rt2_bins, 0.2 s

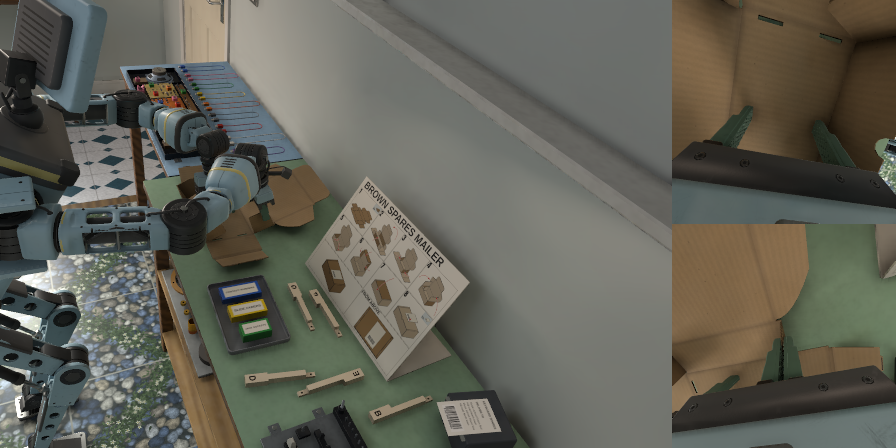R 680 -126 64, 24 -1 -97, -1 -100 0, 3. L 578 -8 16, -1 -21 -98, -100 2 0, 83. Base. Camera 173 -1268 1017, 44 66 -61, 88 -45 14

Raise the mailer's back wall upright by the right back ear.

0 119 128 130 126 92 128 243 128 128 128 128 128 128 60 128 128 128
